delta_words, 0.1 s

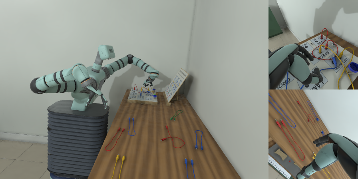R -177 352 1027, -2 99 -15, 100 1 -6, 81, tips 13 -10 103, 18 89 104, 3 90 105. L 175 429 1974, 32 79 52, 94 -19 -30, 14, tips 14 -20 91, 14 -58 92, 6 -36 62. Base. Camera 543, 2 23 97, 100 -7 0

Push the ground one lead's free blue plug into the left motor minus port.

R right 0 L left 9 down 20 away 3 tipaway 2 cw 3 tipleft 9 open 1t500500500m500500500 B500500500
